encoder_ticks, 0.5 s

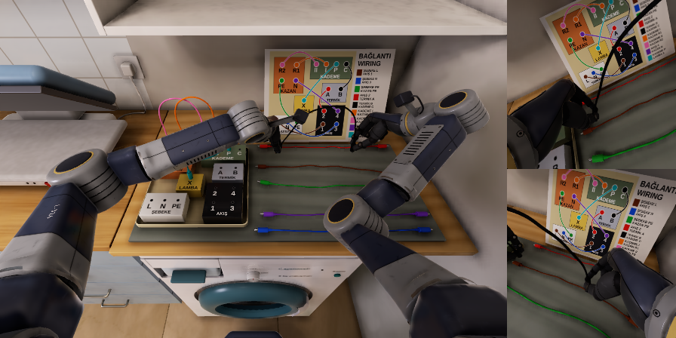R joints 1 59 44 75 5 -105 -23, 600 -291 1018, -3 48 -88, 100 2 -3, 2, tips 15 35 124, 16 57 125, 6 46 62, -10 43 56, -22 42 50. L joints 11 76 -80 77 42 -63 73, 607 -72 1000, 8 -32 -95, -99 4 -9, 0, tips 15 -36 125, 16 -58 127, 7 -45 63, -10 -43 56, -22 -42 51. Torso joints 595. Base. Head 0 48. Camera 114 -1 1455, 67 0 -75, 0 -100 0
2057,2714,2544,2896,2101,857,1790,2,15,35,124,16,57,125,6,46,62,-10,43,56,-22,42,50,2178,2916,1142,2928,2529,1332,2877,0,15,-36,125,16,-58,127,7,-45,63,-10,-43,56,-22,-42,51,595,0,0,2048,2048,2595

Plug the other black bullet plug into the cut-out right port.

2067,2744,2585,2815,2159,857,1791,0,16,44,121,18,48,122,6,46,62,-10,43,56,-22,42,50,2257,2847,1206,3001,2546,1391,2973,0,17,-51,120,18,-41,121,7,-44,63,-10,-43,56,-21,-42,51,595,0,0,2048,2048,2595
